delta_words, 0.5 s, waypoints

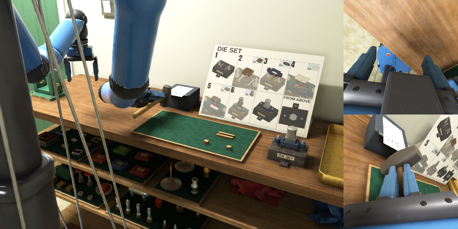R -47 456 1176, 77 30 56, 54 -78 -32, 15. L -353 390 1219, 0 100 0, 99 0 11, 94. Base. Camera 549, 0 41 91, 100 0 0

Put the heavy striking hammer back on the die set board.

R right 7 down 30 near 3 tipaway 13 ccw 1 tipleft 24 close 15 L up 1 near 1 B500500500
